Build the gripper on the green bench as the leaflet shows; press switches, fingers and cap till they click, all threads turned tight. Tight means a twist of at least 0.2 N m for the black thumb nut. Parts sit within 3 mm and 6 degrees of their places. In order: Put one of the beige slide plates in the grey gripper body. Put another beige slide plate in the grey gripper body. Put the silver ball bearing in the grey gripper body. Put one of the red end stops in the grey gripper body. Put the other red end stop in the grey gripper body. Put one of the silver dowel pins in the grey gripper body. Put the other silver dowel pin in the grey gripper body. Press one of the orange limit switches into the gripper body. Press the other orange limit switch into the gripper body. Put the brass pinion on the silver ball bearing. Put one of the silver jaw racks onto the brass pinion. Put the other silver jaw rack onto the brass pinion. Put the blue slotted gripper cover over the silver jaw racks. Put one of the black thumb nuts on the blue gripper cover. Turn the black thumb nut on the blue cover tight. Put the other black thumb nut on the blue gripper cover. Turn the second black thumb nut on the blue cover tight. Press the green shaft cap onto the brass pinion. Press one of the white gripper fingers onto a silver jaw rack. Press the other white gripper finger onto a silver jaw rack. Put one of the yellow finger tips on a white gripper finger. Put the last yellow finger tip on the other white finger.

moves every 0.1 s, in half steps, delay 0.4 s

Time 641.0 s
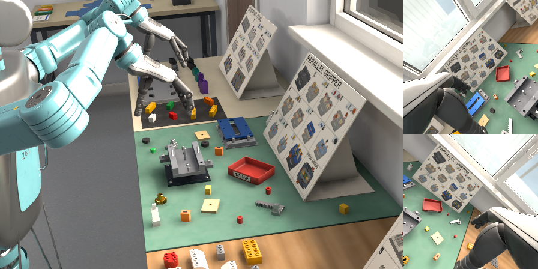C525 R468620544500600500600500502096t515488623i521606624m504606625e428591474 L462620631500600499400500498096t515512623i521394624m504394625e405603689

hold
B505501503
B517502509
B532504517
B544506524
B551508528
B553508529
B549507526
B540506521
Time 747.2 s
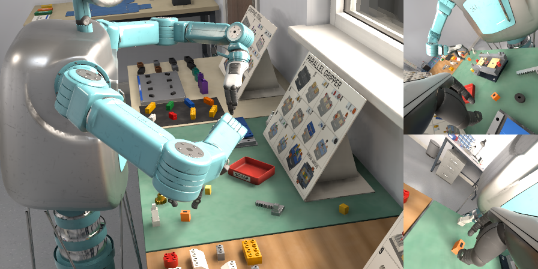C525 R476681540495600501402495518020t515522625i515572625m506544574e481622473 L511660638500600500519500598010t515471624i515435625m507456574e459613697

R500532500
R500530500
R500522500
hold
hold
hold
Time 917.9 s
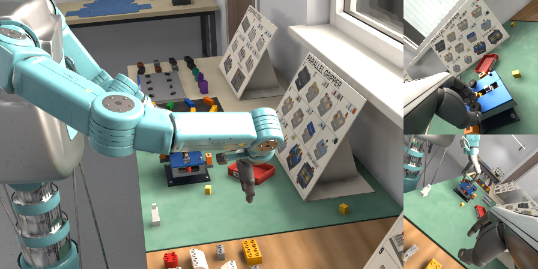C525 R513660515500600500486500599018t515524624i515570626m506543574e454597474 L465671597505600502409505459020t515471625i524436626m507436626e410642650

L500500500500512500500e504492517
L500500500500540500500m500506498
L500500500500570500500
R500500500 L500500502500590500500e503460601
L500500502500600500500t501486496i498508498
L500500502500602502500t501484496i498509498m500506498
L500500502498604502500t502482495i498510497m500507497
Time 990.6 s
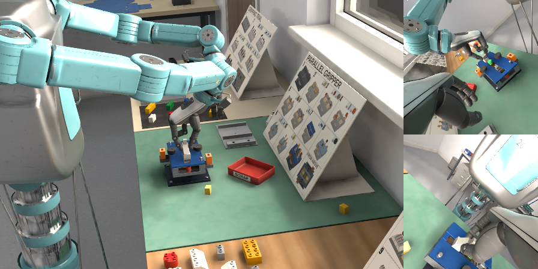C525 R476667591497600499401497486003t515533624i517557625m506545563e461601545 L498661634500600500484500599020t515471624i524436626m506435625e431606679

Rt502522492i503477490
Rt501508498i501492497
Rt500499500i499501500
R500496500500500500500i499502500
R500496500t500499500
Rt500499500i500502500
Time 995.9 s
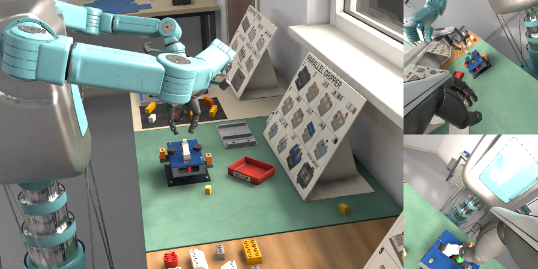C525 R475655591497600499401497487013t515527624i515567626m507543574e478599533 L470660667500600500465500594020t515471624i524436626m506435625e396603703

R492500469500510500500 L516500470500510500500 B507499523
R490500466500510500500 L516500468500510500500 B507498523
R488500466500510502500 L516500468500510500500 B507498523
R491500464500510502500 L516500468500510500500 B507498523
R488500466500510500500 L514500468500510500500 B508498524
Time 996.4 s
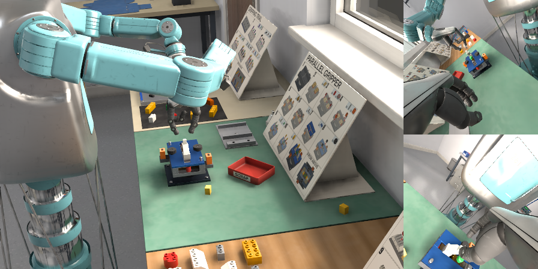C525 R476655591497600499401497487013t515527624i515567626m507543574e487599531 L470660667500600500465500594020t515471624i524436626m506435625e395605702

R488500466500510500500 L514500468500510500500 B508498524
R490500466500510502500 L516500468500510500500 B507498523
R490500466500510502500 L516500468500510500500e528498490 B507498523
R488500466500510500500 L514500468500508500500 B507499523
R490500466500508500500 L516500470500508500500 B507499523
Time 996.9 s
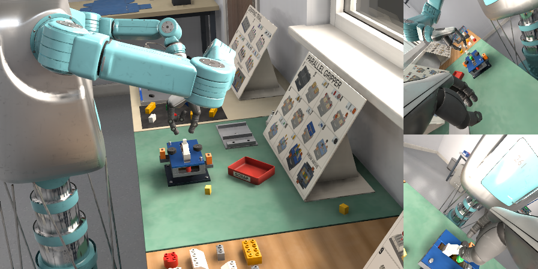C525 R476655591497600499401497487013t515527624i515567626m507543574e496600529 L470660667500600500465500594020t515471624i524436626m506435625e395607700

R490500468500508500500 L516500470500510500500 B507498522
R492500469500510500500 L514500470500510500500 B507498521
R492500471500510500500 L514500470500508500500 B506498521
R492500473500508502500 L514500472500508500500 B506499520
R492500473500508502500 L511500475500508500500 B506499519
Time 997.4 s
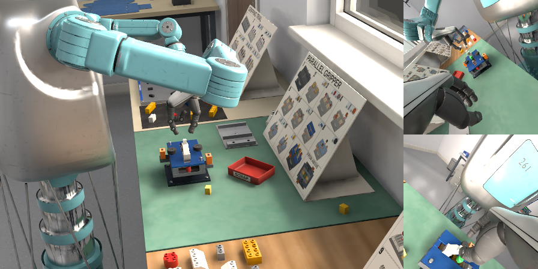C525 R476655591497600499401497486013t515527624i515567626m507543574e504600529 L470660667500600500465500594020t515471624i524436626m506435625e395608699

R494502473500506500500 L511500475500508500500 B506499518
R493500475500506500500e502488472 L511500477500506500500 B505498517
R491500477500506500500e501490474 L511500477500506500500 B505498515
R493500479500506500500 L511500481500506500500 B504499514
R494500481500506500500 L510500483500506500500 B504499513
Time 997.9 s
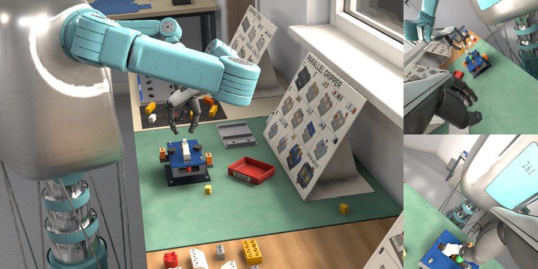C525 R476655591497600499401497487013t515527624i515567626m507543574e511600529 L470660667500600500465500594020t515471624i524436626m506435625e395609697

R494500485500506500500 L506500485500506500500 B504499512
R496500485 L506500485 B503499510
R498500488500504502500 L508500487500504500500 B502500509
R497500490 L505498491 B502500507
R497500492498502500500 L503500492 B502500506
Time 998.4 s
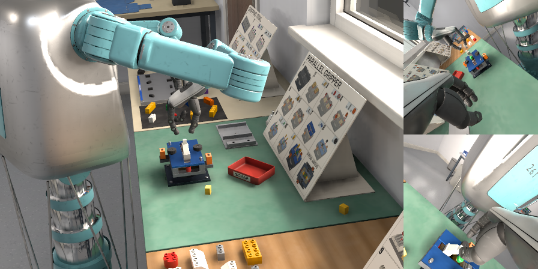C525 R476655591497600499401497487013t515527624i515567626m507543574e515598530 L470660667500600500465500594020t515471624i524436626m506435625e395609696

R499500494 L503500494500502500500 B502499504
R499500496 B501499502
L500500498
L500500498
hold
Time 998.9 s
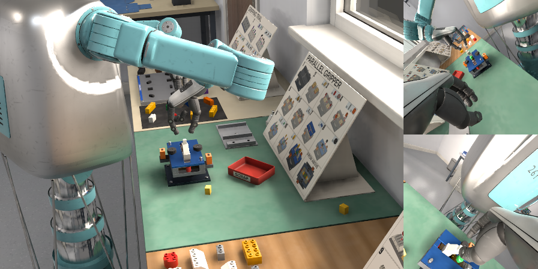C525 R476655591497600498401497487013t515527624i515567626m507543574e517598531 L470660667500600500465500594020t515471624i524436626m506435625e395609696

hold
hold
R500498500 L500498500
Re504506501 Le499506504
Re506512499 Le499512508
Re508516499 Le500518512
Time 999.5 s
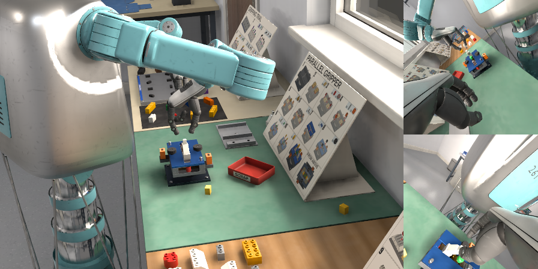C525 R476655590497600498401497486013t515527624i515567626m507543574e518598531 L470660667500600500465500594020t515471624i524436626m506435625e395609696

Re510518499 L500496500e500520514
R500498500e510522501 Le502522514
Re512524502 Le502524516
Re512526502 Le504528517
Re514528504 L500500500e504528517
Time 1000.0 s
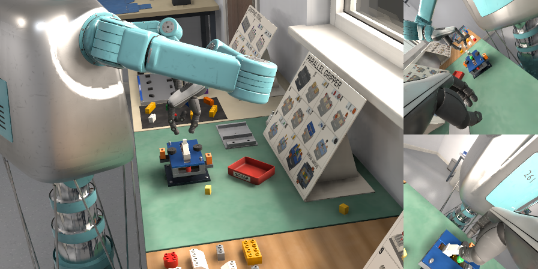C525 R476655590497600498401497487013t515527624i515567626m507543574e519601531 L470660667500600500465500594020t515471624i524436626m506435625e395613698

Re514528504 Le506528517
Re513526506 L500500500e506526515
Re511524506 Le506524513
R500502500e509522505 L500500500e507522511
Re509518505 L500502500e505518511
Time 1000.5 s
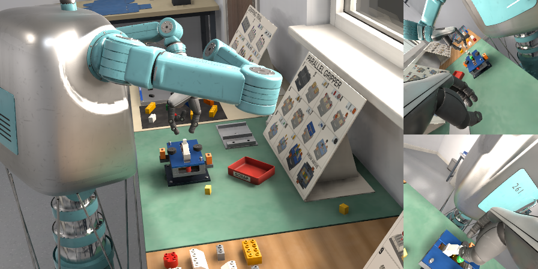C525 R476654590497600498401497487013t515527624i515567626m507543574e522608531 L470660667500600501465499594020t515471624i524436626m506435625e396620702

Re508514503 Le505514509
L500502500
hold
hold
L500502500
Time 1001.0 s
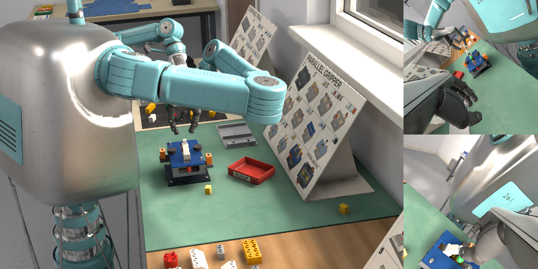C525 R476654590497600498401497486013t515527624i515567626m507543574e525614533 L470660667500600501465499594020t515471624i524436626m506435625e398626705

hold
hold
R503486510502506500500t500498500i500502500
R505472521504514501500t500497500i500503500
R511472536506524501500
R516484547508530501500
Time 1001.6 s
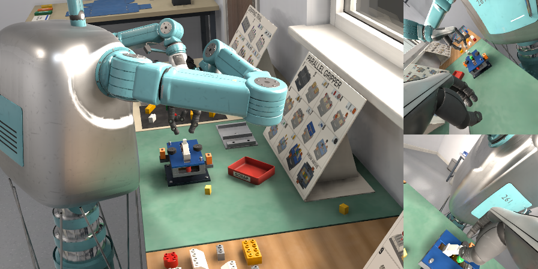C525 R476655590497600498401497486013t515527624i515567626m507543574e525614533 L470660667500600500465500594020t515471624i524436626m506435625e398626706

R523494554510534499500
R527500558510536499500
R532504561510536499500
R536506561510534497500
R540510564510534497500
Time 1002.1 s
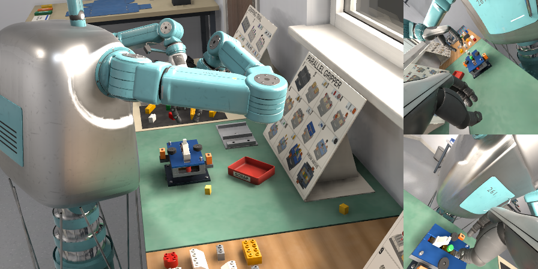C525 R479649601497600505400497509017t515524624i515569626m507543575e525612533 L470660667500600500465500594020t515471624i524436626m506435625e398626706

R544512566510536497500e502502512
R547514569511536495500e504500515
R553514570511534493500
R557516572511534493500
R561520573509536493500
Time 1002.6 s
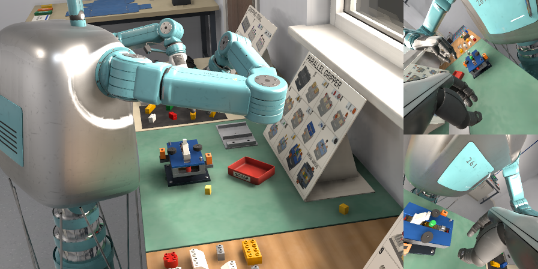C525 R490651618501599514408496540017t515524624i515569626m507543575e526613536 L470660667500600500465499594020t515471624i524436626m506435625e398626706

R563522575509536493500
R567522575509534493500
R569522576507532493500e498504544
R571524574507532493500e498502548
R571524574507530491500
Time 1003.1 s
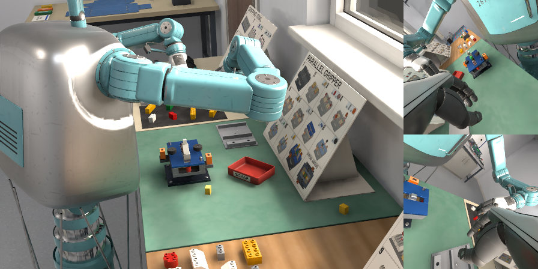C525 R506656638512597520426496567017t515524624i515569626m507543575e526616544 L470660667500600500465499594020t515471624i524436626m506435625e398626706

R571528572505530491500
R571530572505530491500
R571532570505528493500
R568536566505524493500
R563538559503522492500
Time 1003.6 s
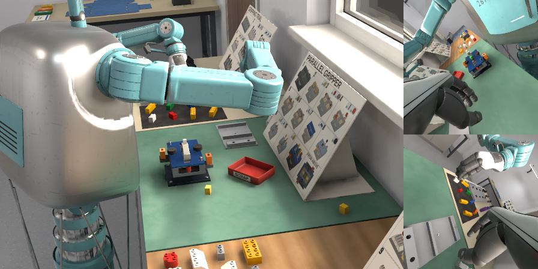C525 R525662658523595520448495585017t515524624i515569626m507543575e525618558 L470660667500600500465499594020t515471624i524436626m506435625e398626706

R547538543503516492500
R529534526503510494500
R513520512
R503508504500502498500
hold
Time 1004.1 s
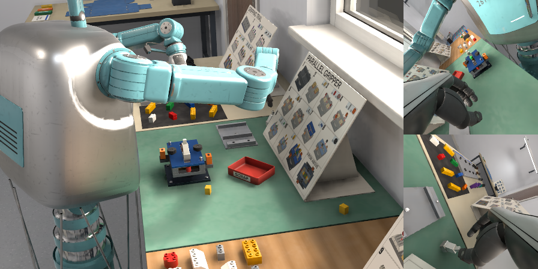C525 R542672673532593516466495594017t515524624i515569626m507543575e519622575 L470660667500600500465499594020t515471624i524436626m506435625e398626706

hold
R500514500
R500530498e496508503
R500540500e493512505
R500538500
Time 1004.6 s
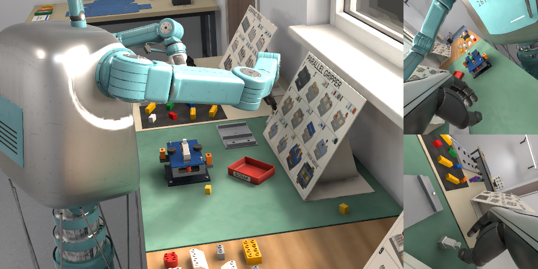C525 R544674675534593516468495595017t515524624i515569626m507543575e518623577 L470660667500600500465500594020t515471624i524436626m506435625e398626706

R498534500
R500526500
R500514500
hold
hold
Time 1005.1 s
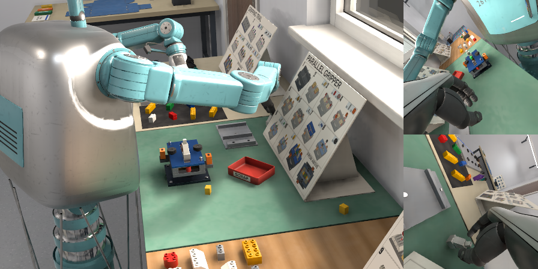C525 R544683675534593516468495595017t515524624i515569626m507543575e516626578 L470660667500600500465500594020t515471624i524436626m506435625e398626706

hold
Rt500505500i500494500
hold
Rt500505500i500494500
Rt500504500i500493500
Rt500504500i501494500
Ri501493500
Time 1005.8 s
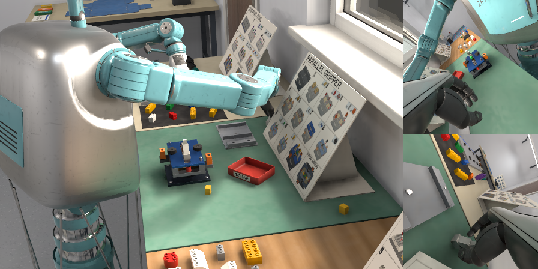C525 R544685675534593516468495595014t515526624i515567626m507543575e515627578 L470660667500600500465500594020t515471624i524436626m506435625e398626706

Rt500504500i501496499
Rt500505499i501493498m500500499
Rt501511496i502487495m500500497
Rt502517494i503483493
R500490500m500500497
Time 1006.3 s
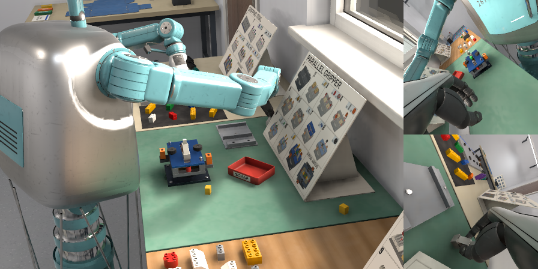C525 R544685675534593516468495595006t515531624i516559626m507543575e515627578 L470660667500600500465500594020t515471624i524436626m506435625e398626706

R500476500t502517495i503483494m500500497
R500462500m500500497
R502458500m500500497
R502466500
R500484500m500500497
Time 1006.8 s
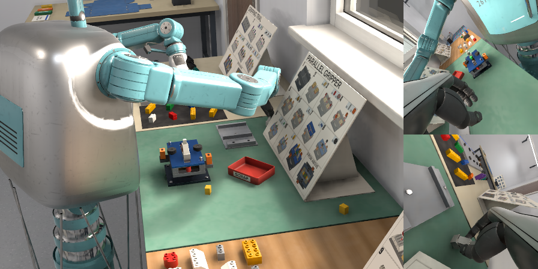C525 R543684675534593516468495595004t515532624i517557625m507543571e516626578 L470660667500600500465500594020t515471624i524436626m506435625e398626706

hold
Ri501483493m500500497
hold
R499486496t503517494m500501498
R493462489500504500500
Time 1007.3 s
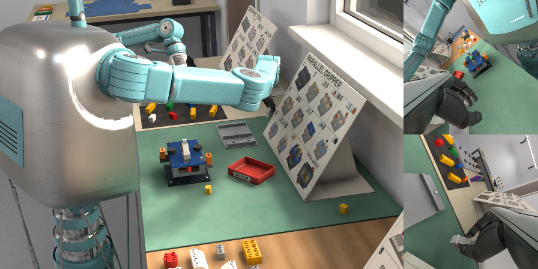C525 R544676675534593516468495595003t515532624i518557626m507544567e518623577 L470660667500600500465500594020t515471624i524436626m506435625e398626706

R485440474500512500500
R474430454500522500500
R466432437500528500500t502517495m500501499e530462429
R460440424500534502500
R456450420500536502500
